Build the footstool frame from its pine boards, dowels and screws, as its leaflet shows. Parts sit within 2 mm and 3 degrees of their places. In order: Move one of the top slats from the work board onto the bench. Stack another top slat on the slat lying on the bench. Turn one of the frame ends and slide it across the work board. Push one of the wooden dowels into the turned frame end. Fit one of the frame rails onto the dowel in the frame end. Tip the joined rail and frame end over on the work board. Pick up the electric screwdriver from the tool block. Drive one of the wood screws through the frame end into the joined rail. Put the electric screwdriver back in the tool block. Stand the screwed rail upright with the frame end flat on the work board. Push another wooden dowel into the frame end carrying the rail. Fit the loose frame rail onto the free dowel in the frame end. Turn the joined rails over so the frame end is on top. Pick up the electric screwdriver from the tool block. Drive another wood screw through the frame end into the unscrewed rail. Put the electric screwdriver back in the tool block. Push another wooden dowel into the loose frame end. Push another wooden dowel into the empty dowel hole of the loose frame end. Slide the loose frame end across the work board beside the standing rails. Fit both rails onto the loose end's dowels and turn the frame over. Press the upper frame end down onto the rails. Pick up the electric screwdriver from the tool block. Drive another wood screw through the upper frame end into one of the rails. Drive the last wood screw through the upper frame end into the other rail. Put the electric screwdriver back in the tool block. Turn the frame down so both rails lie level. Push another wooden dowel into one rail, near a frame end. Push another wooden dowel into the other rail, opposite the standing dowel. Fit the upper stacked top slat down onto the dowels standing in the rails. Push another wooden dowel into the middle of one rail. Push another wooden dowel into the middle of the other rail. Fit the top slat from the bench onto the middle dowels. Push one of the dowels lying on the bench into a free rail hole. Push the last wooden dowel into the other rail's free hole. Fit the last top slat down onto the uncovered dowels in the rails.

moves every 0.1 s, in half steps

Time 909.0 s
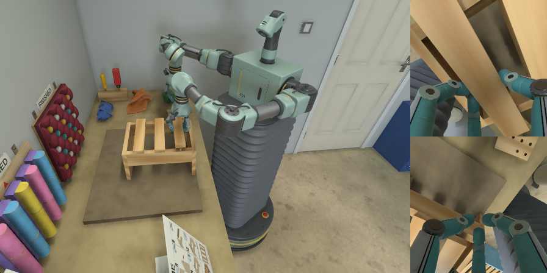C539 R472660522500600500599500517014t500484647i513507647m487508647e457612589 L484671472497600500402497483034t500539647i510485641m490485642e532620421

Rt500505500i495497499m506496499
Rt500505500i495497500m505497500
Rt500505500i496498500m505498500
Rt500505500i496498500m504498500 L504500499
Ri498499499m502499499 L507506499500502500500i503521496m498521496
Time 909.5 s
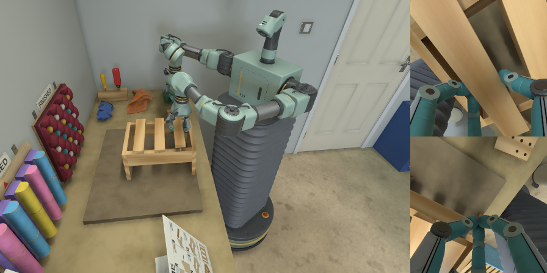C539 R472660522500600500599500517000t500491647i507504648m493504648e457612589 L484671472497600500402497483034t500539647i510485641m490485642e533620421

Rt500509495i488493492m512493492 L509514498500504500500
Rt500505497i493496496m507496496 L509516498
L506514498
L504512499
Rm507496497 L503512500
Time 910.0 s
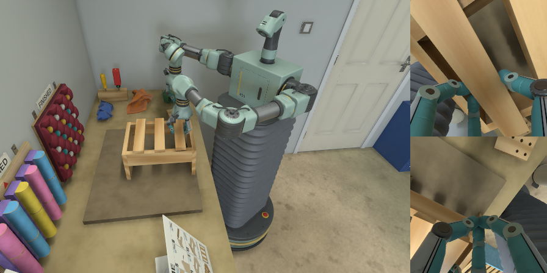C539 R472660522500600500599500517000t500493647i506504647m494504647e457612589 L484674472497600500401497485034t500539647i510485642m490485642e533622420

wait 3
L502498499500500500500
hold
Rt500504498m506496496
Ri494496497
hold
L503498500500500500500
hold
hold
Rt500504498
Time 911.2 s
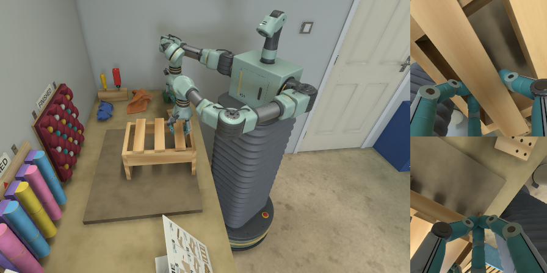C539 R473660522500600500599500517000t500492647i506503647m494503647e457612589 L484675472496600500401496485036t500541647i510484642m490485642e533623420

Lt500478493i501514497m499513497
Lt500495499i500503500m500503500
Rm506497497 Lt500501500i501499500m499500500
Lt500502500i502499500m498499500
Rm505497497 Lt500503500i504499500m496499500
Ri495497497 Lt500505500i509498501m491498501
Lt500509500i522491504m477491504
Lt500505500i528492504m473490504
Lt500500499i519496503m481496503
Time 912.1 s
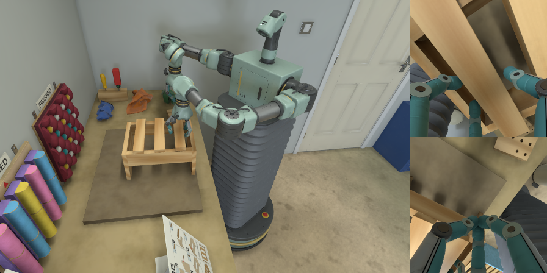C539 R472660522500600500599500517000t500492647i506503647m494503647e457612589 L484675472496600500401496485065t500549647i529477645m471477645e533623420

Lt500495499i508501501m492501501
Lt500494500
hold
hold
hold
Li501500500
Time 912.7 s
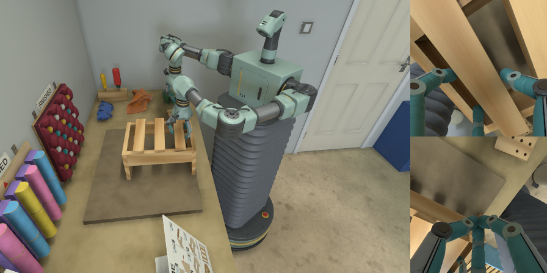C539 R472660522500600500599500517000t500492647i506503647m494503647e457612589 L484675472496600500401496485069t500543647i537478646m463478646e533623420

hold
L504492499
Rt500504498 L504480499500500497500
L504466499
L504458499
L504458499
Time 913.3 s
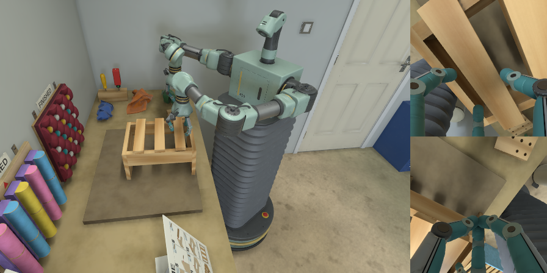C539 R472660522500600500599500517000t500492647i506503647m494503647e457612589 L484670472497600500401497485070t500543647i537478646m463478646e533619420

L504472499
hold
L503496500
hold
hold
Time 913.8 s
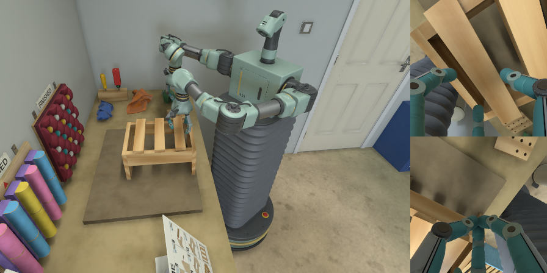C539 R472660522500600500599500517000t500492647i506503647m494503647e457612589 L484667472497600500401497485070t500543647i537478646m463478646e533617420

hold
R507496492 L504494492t500498499i499501500m501501500
R508496481 L505490481t500495499i496502500m504503500
R510496467m505497497 L506486465t500495500
R511496456 L506484452499500498500t500496500i496502500m504503500
R513496442 L506480439500498497500t500496500i496502500m504502500
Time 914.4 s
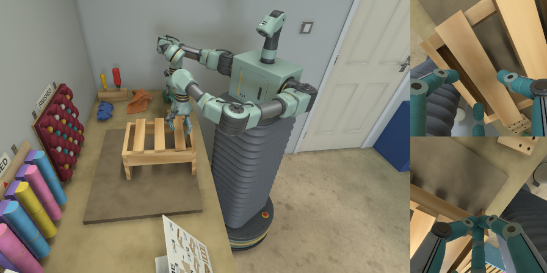C539 R474660516500600500599500517000t500492647i506503647m494503647e455612583 L485665466498600499401498485060t500538646i534480646m467481646e535615417

R516498432 L506480429t500495500i496503500m504502500
R518502428 L506482427m504502500
R516506429 L505486428t500496500i496502500m504502500
R515512438 L504492436499500498500t500496500i496502500m504502500
R512516450i496497497 L505500448t500496500i496502500m504502500
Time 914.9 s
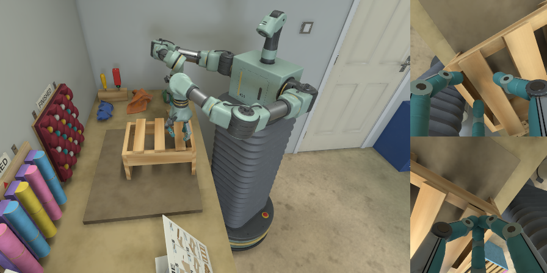C539 R476662501500600500599500517000t500492647i506503647m494503647e449612566 L485663451499600500401499484047t500531646i528483646m473484646e541612409

R510520467 L505508464499498498500t500496500i496502500m504503500
R507522479 L506514478t500496500i497502500m504503500
R507520489 L504518489t500496500i497502500m504503500
R505518496 L505518496500500500500t500496500i497502500m504502500
R504510499t500503498 L502512499t500496500i497502500m504502500
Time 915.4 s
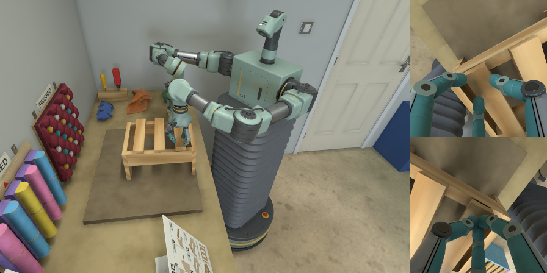C539 R477667497500600500599500517000t500492647i507503647m494503647e448615560 L485667447500600500401500483035t500525646i524486646m478487646e543613407

R503504500 L503506500t500496500i497502500m504502500
Rm504497497 L503500500t500496500i497502500m504502500
Ri495497497 Lt500496500i497502500m504502500
Lt500496500i497502500m504502500
Lt500496500i497502500m504502500
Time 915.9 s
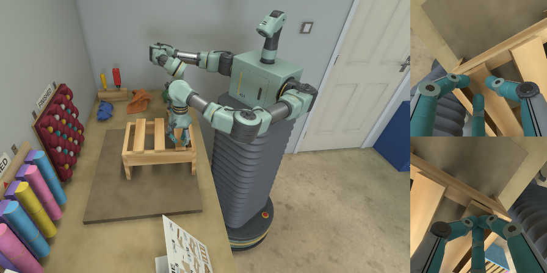C539 R477667497500600500599500517000t500491647i507503647m493503647e448615560 L485667447500600500401500483024t500519646i519489646m484490646e543614407

Lt500496500i496502500m504503500
Rt500504498 Lt500496500m504503500
Lt500496500i496502500m504503500
Lt500496500i496502500m504502500
Lt500496500i496502500m504502500
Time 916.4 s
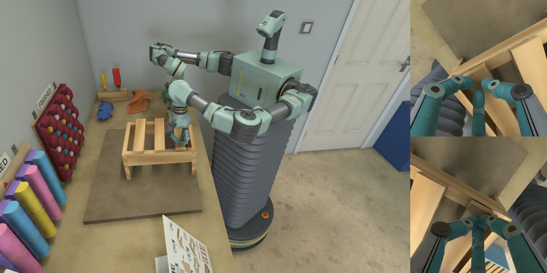C539 R477667497500600500599500517000t500492647i507503647m493503647e448615560 L485667447500600500401500483013t500514646i515491646m489494647e543614407

Lt500496500i496502500m505502500
Lt500496500i496502500m505503500
Lt500496500i496502500m505503500
Lt500496500i496503500m504503500
Lt500495500i496503500
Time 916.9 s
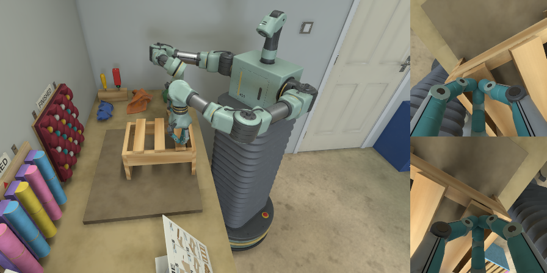C539 R477667497500600500599500517000t500492647i507503647m493503647e448615560 L485667447500600500401500483002t500508647i510494647m494496648e543614407

Li496503500
L503498500i495503500
R503498498 L501500502i497501498m505503497
R503506498 L501506502t500494497i495503497m507505496
R504514499 L501514502
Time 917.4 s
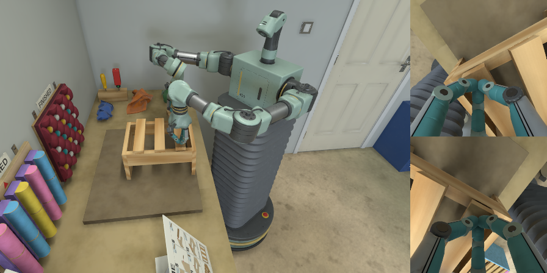C539 R477668497500600500599500517000t500492647i507503647m493503647e448616560 L485668447500600500401500483000t500507648i508496647m494496648e543614407

R503520500 L503520500i495503497m507505496
R503520500 L503522500e496528501
R503518500 L503522500e498526501
R503520500t500509495i489493493m511493493 L504526499
R503526500t500518489i477487483m523487483 L503530498
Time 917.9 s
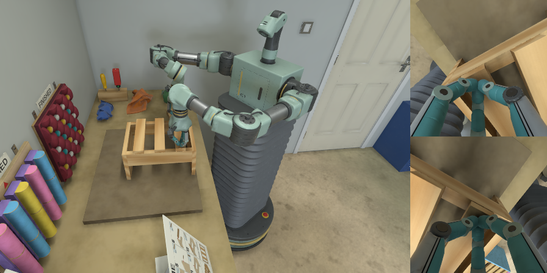C539 R477672497500600500599501517000t500492646i506502646m494502646e448618560 L485672447499600500401499483000t500507647i508496647m495496647e543618407

R503528500t500526482i468482471m532482471 L503532498t500485491i482510488m518512487
R503526500i469483472 L503530498500500497500t500476484i472516477m528518476
Rm531483473 Lt500473481i468518472m532520470
Ri469483473 Li469517473m531520471
Rt500525484
hold
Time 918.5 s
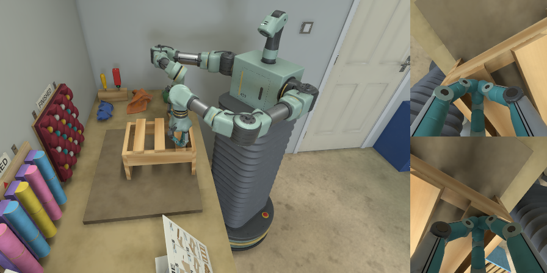C539 R477672497499600499599501517000t500493645i505502645m495502645e448619560 L485672447499600500401499483000t500505646i506497646m496496646e543619407

hold
L502532496
L502536496
L504538495
Rm531483473 L504540495
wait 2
R500506500t500524485i470484475m530484475 L505522494t500476484i471516475m529519474
R498488501t500505496i488494491m512494491 L505504494t500496495i488506490m511509490
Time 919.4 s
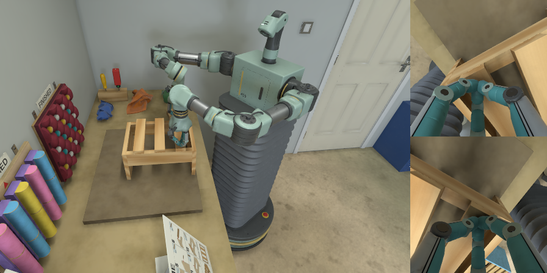C539 R477672497499600499599501517000t500493645i505502645m495502645e448619560 L485672447499600500401499483000t500505646i506497646m496496646e543619407

R498464501t500470503i523514503m477514503 L505480494t500529503i523486503m477489503
R503434500t500448501i547527501m454528501 L505450494t500550502i545474501m456476502
R508400501t500452502i546528502m454528502 L509408498t500553501i546473502m454474502
R512380503t500469498i533520499m466520499 L511378501t500534498m465480499
R510374503 L510368503m483490497
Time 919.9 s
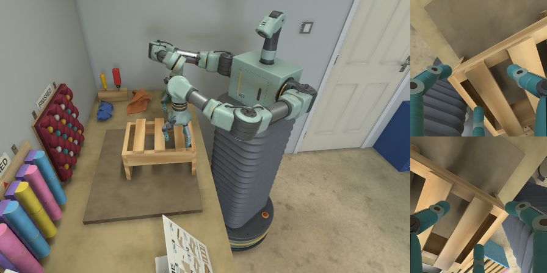C539 R477658497500600500599500517095t500443648i548528648m452528648e448610560 L485660446500600500401500483095t500558648i548472648m454473649e543609407

R506386501t500495499 L504374502e500418520
R502412499m498501499 L501400502
R500438497 L500430500
R502466499 L502462499
hold
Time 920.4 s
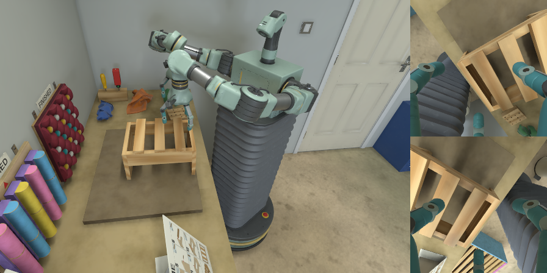C539 R477639497500600500599500517107t500438647i553531647m446531647e450599559 L485640447500600500401500483107t500562647i553470647m447469647e544595410

hold
hold
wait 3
R502500499 L503500500
hold
hold
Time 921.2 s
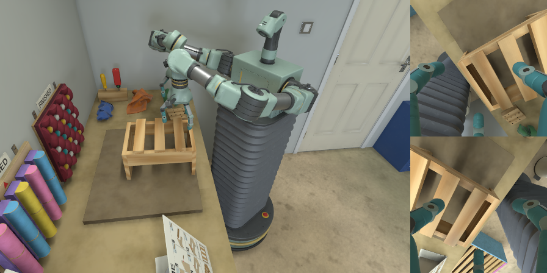C539 R477639497500600500599500517107t500438647i553531647m446531647e450599559 L485639446500600500401500483107t500562647i553470647m447469647e544595410

L504498499
hold
hold
hold
hold
